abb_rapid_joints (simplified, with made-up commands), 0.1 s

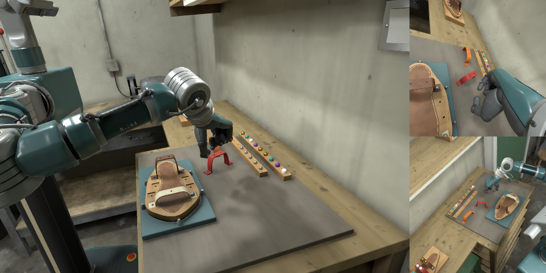R joints 88 61 -78 91 109 -68 -34, 565 -216 108, 1 0 -100, 47 88 1, 6, tips 17 31 106, 18 62 107, 6 43 74, -10 40 66, -22 39 59. Torso joints 611. Base. Camera 559 -780 415, -1 91 -41, 100 -2 -8
MoveAbsJ [88.1,61.1,-78.4,91.4,109.1,-68.0,-34.5], v10, fine, tool0;
g_MoveTo 6.1;
Set_thumb [16.8,31.5,105.8];
Set_index [17.9,62.1,107.5];
Set_middle [6.3,43.0,74.0];
Set_ring [-9.8,40.4,65.7];
Set_little [-21.6,39.2,59.4];
Set_torso [610.9];
Set_base [0.0,0.0,0.0];

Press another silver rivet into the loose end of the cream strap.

MoveAbsJ [89.3,59.8,-80.4,94.4,102.0,-63.0,-20.3], v150, fine, tool0;
g_MoveTo 6.4;
Set_thumb [16.8,31.2,105.8];
Set_index [17.8,61.4,107.4];
Set_middle [6.2,43.1,74.2];
Set_ring [-9.8,40.4,65.3];
Set_little [-21.3,39.3,58.8];
Set_base [-0.1,-0.2,0.0];
